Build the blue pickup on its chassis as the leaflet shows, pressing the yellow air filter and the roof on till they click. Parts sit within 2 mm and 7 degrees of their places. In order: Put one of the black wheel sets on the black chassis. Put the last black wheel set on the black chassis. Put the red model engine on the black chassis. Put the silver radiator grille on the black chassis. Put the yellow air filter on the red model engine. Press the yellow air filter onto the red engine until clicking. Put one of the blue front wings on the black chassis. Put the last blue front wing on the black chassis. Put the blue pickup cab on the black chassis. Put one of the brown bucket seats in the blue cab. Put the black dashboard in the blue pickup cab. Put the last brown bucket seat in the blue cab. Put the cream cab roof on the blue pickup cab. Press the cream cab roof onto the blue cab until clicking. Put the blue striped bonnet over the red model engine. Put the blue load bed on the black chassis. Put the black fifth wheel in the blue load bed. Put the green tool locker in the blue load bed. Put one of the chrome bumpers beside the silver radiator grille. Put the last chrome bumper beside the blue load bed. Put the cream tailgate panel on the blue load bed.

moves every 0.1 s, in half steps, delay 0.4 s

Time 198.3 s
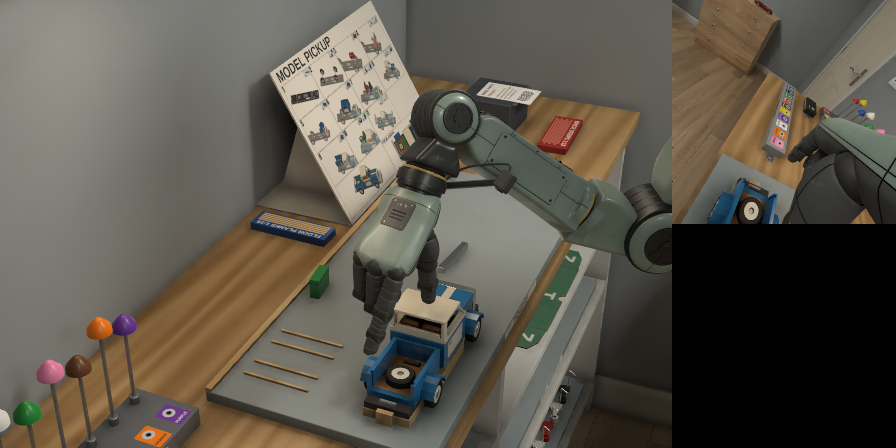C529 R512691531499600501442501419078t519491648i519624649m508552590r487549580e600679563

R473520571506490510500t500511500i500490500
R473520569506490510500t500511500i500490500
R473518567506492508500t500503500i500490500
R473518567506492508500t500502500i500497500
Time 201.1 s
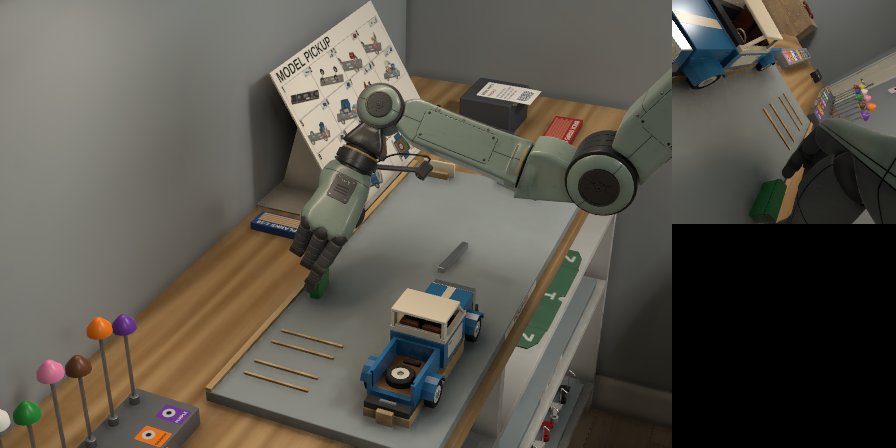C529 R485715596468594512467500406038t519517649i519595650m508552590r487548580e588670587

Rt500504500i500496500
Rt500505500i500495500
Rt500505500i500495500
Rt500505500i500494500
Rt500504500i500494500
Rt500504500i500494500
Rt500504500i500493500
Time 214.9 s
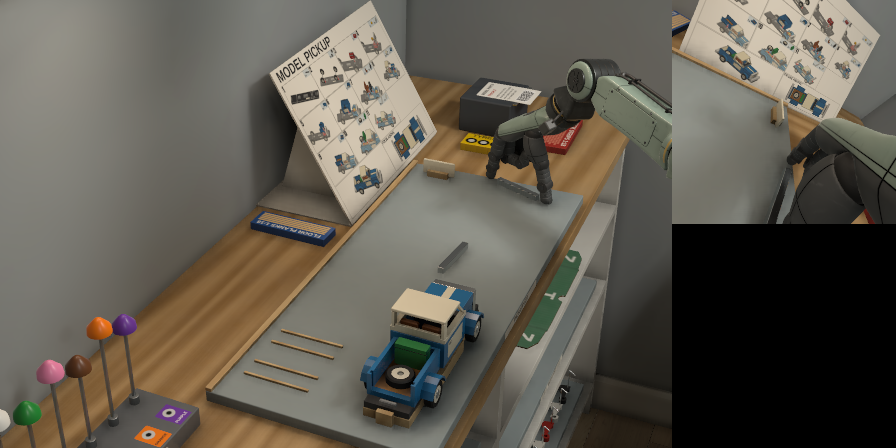C529 R573720677500600501434499575076t519491648i519620650m508553589r487548580e634664579

Ri500496500
Rt500505500i500496500
Rt500506500i500496500
Rt500506500i500496500
Rt500506500i500496500
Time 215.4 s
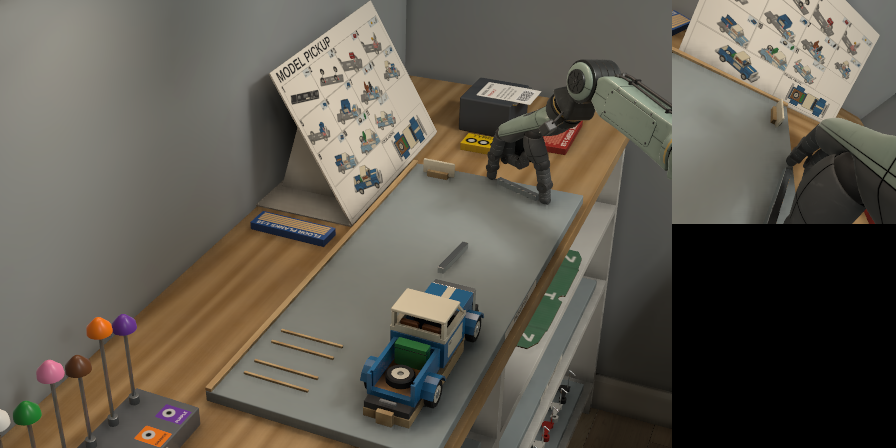C529 R573720677500600501434499575070t520495649i520617650m508553589r487548580e634664579

Rt500506500i500496500
Rt500501500i499500500
Rt500507501i500494501m500500499r500500499
Rt500512501i501488501m500500496r500500496
Rt500517500i501483501
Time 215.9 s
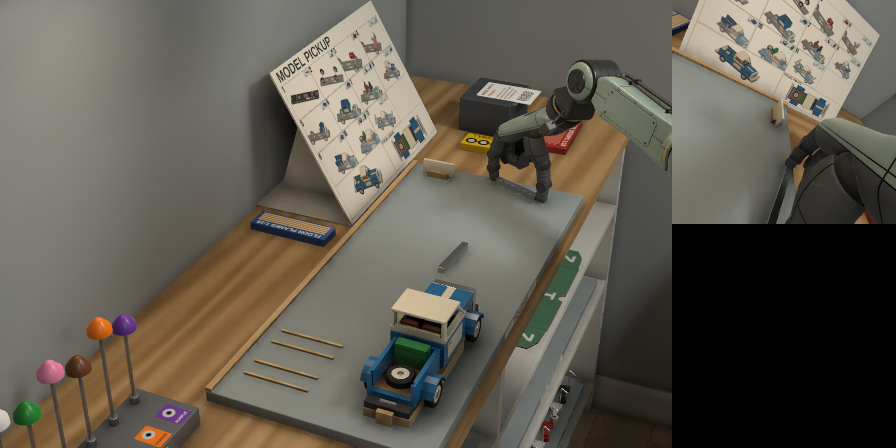C529 R573720676500600501434499575061t520502648i520612650m508553589r487548580e634664579

Ri501485501m500500496r500500496
Ri501485501m500500496r500500497
Rm500500496r500500497
Rm500500496r500501497
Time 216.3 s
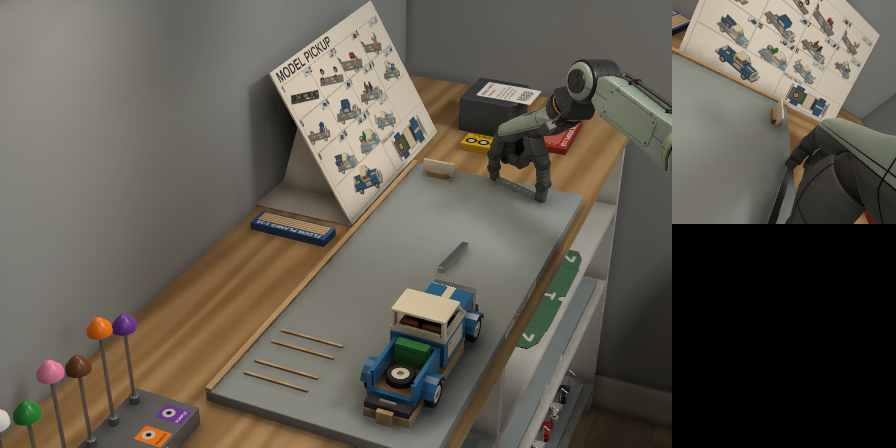C529 R573720676500600501434499575059t520504649i519610650m508553588r487548578e634664579

Rm500500496r500501497
R500498500
R498486496m500500497r500501497
R495476486m500501497r500501497
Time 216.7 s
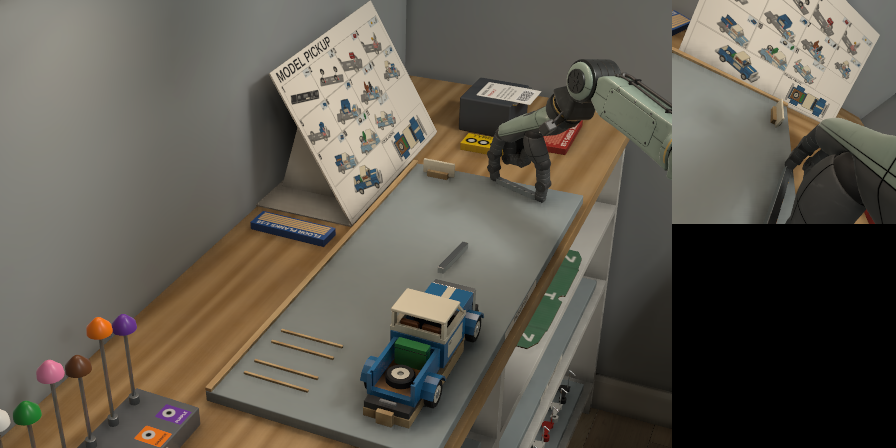C529 R573720676500600501434499575058t519504649i520610650m508553582r487549574e634664579

R484474457500496500500
R473480427500490498500r500501498
R464482402500488498500
R459482390500486500500
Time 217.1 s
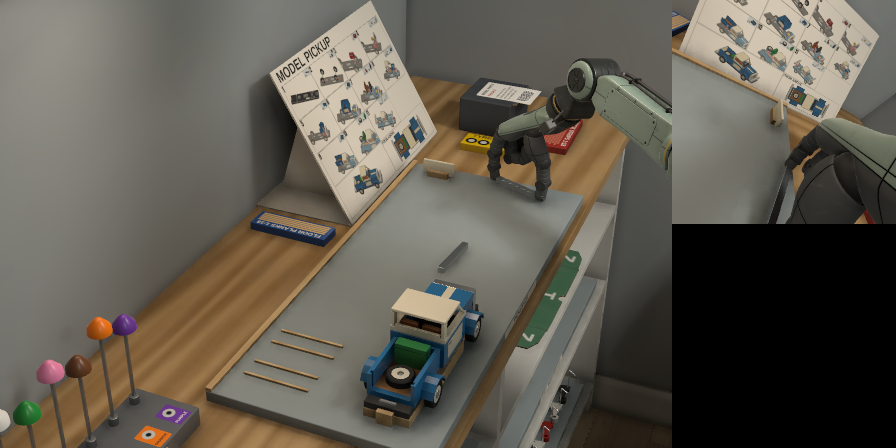C529 R573718676499600501434499575058t519505649i520610650m508553578r487550570e634664578

R457482384500486500500
R457484384498486500500
R457484384498486500500
R457484384498486502500
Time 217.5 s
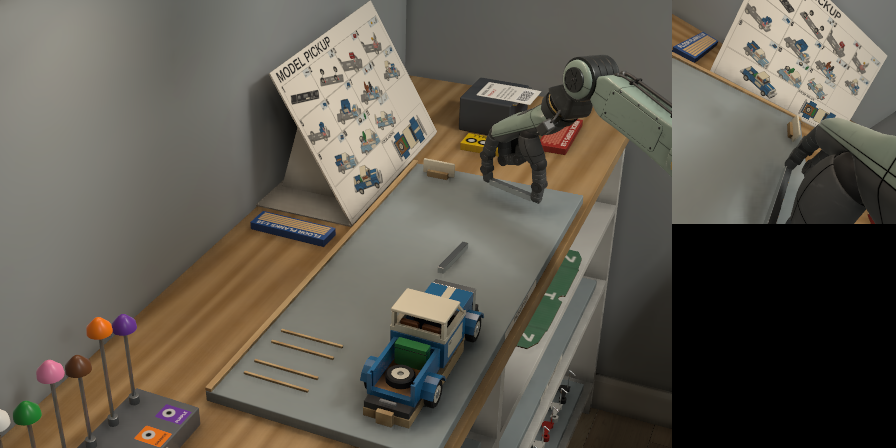C529 R566713659500600502429499570058t519505649i520610650m508554576r487551567e639665567

R457484386498486502500
R457484388498486500500
R457484390498486500500
R457484390498484500500
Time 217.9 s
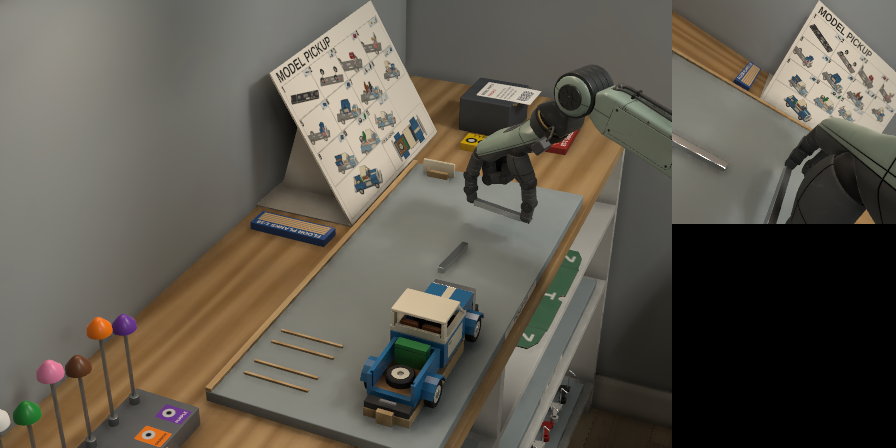C529 R558710636501600502423499563058t519505649i520610650m508554576r487551567e645664561

R457484390498484500500
R459484390498486500500t502516500r500501500
R460486398498488502500
R466490414498490502500
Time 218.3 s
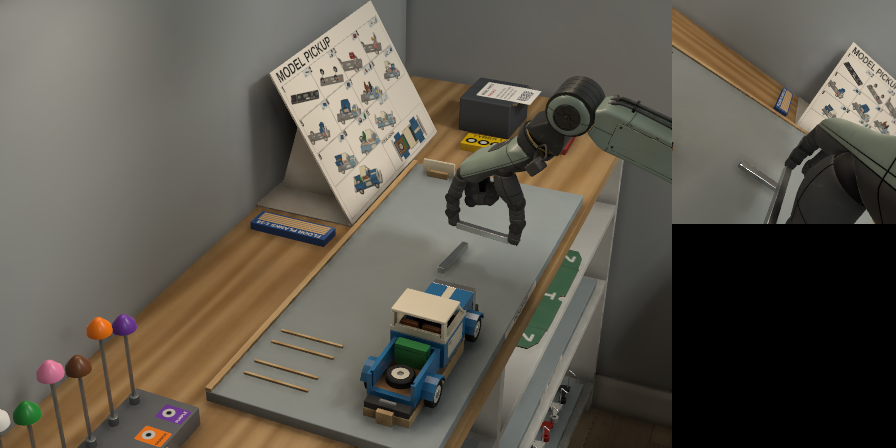C529 R549706612501600503417499555058t519505649i520610650m508554576r487551567e652664560

R476508441496492500500
R487528469
R494542490498498500500
R498546498
